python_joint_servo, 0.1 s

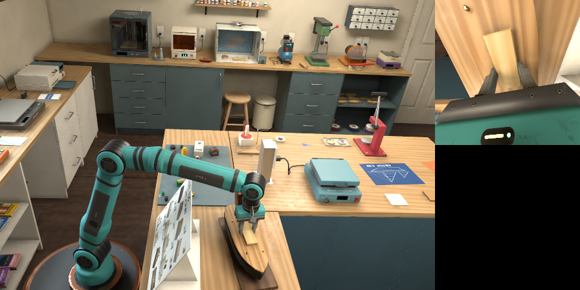R joints 15 12 84 0 84 -116, 758 -182 109, 0 1 -100, -98 -19 0, 43. Base. Camera 537 -1240 1127, 6 86 -51, 100 -4 6
arm.servo_j([0.257, 0.209, 1.472, 0.006, 1.462, -2.019])
arm.gripper.move(0.043)
base.move(0.000, 0.000, 0.000)

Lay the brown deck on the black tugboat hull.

arm.servo_j([0.257, 0.209, 1.483, 0.006, 1.451, -2.019])
arm.gripper.move(0.034)
